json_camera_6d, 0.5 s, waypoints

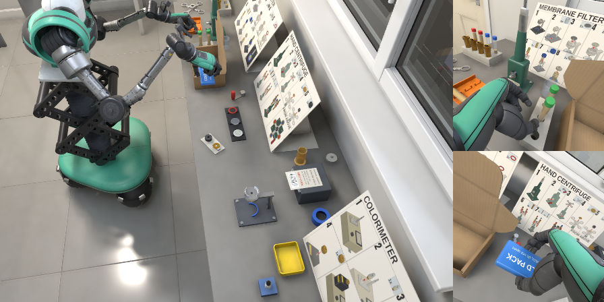R -81 -313 1513, -2 48 88, 99 -13 9, 51, tips 16 14 124, 24 80 125, 7 80 126, -10 43 56, -22 41 51. L -163 -574 1831, 59 76 29, -58 64 -50, 15, tips 15 -26 124, 16 -68 126, 6 -43 74, -10 -41 66, -21 -39 60. Base. Camera 1933, -1 -62 -78
{"right": {"position": [-0.081, -0.313, 1.513], "rotation": [-0.155, -0.866, 0.475, 0.988, -0.128, 0.090], "gripper": 0.051, "thumb": [0.016, 0.014, 0.124], "index": [0.024, 0.080, 0.125], "middle": [0.007, 0.080, 0.126], "ring": [-0.010, 0.043, 0.056], "little": [-0.022, 0.041, 0.051]}, "left": {"position": [-0.163, -0.574, 1.831], "rotation": [0.560, -0.123, -0.819, -0.584, 0.642, -0.497], "gripper": 0.015, "thumb": [0.015, -0.026, 0.124], "index": [0.016, -0.068, 0.126], "middle": [0.006, -0.043, 0.074], "ring": [-0.010, -0.041, 0.066], "little": [-0.021, -0.039, 0.060]}, "base": [0.000, 0.000, 0.000]}

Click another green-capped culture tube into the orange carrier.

{"right": {"position": [-0.081, -0.313, 1.513], "rotation": [-0.155, -0.866, 0.476, 0.988, -0.128, 0.090], "gripper": 0.036, "thumb": [0.017, 0.032, 0.121], "index": [0.023, 0.071, 0.125], "middle": [0.006, 0.071, 0.124], "ring": [-0.010, 0.043, 0.056], "little": [-0.021, 0.041, 0.052]}, "left": {"position": [-0.140, -0.551, 1.838], "rotation": [0.560, -0.121, -0.819, -0.586, 0.641, -0.495], "gripper": 0.017, "thumb": [0.015, -0.025, 0.124], "index": [0.015, -0.070, 0.126], "middle": [0.006, -0.043, 0.074], "ring": [-0.010, -0.041, 0.066], "little": [-0.021, -0.039, 0.059]}, "base": [0.000, 0.000, 0.000]}
